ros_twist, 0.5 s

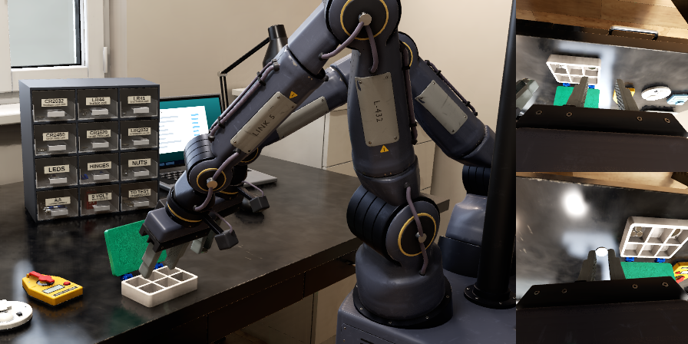R 439 243 66, 33 6 -94, -18 98 0, 19. L 369 407 89, 50 0 -87, -1 100 -1, 44. Camera -430 1077 516, 64 -73 -25, -74 -67 4

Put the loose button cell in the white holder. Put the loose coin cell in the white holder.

right_twist: {linear: {x: -0.023, y: 0.213, z: 0.003}, angular: {x: 0.00, y: 0.00, z: 0.28}}
right_gripper: {position: 0.013}
left_twist: {linear: {x: -0.099, y: 0.196, z: 0.053}, angular: {x: 0.02, y: 0.00, z: 0.54}}
left_gripper: {position: 0.066}
